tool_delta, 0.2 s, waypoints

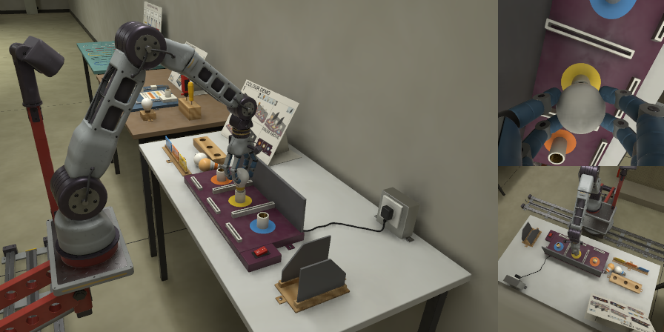R -14 673 1241, 0 100 0, -69 0 -73, 43, tips 18 -30 146, 18 28 146, -18 29 146, -18 -28 146. Camera 807, 1 46 89, 100 -2 0

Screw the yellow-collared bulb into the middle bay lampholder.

R500499498500500504500t500501501i500500500m500500500r500501501
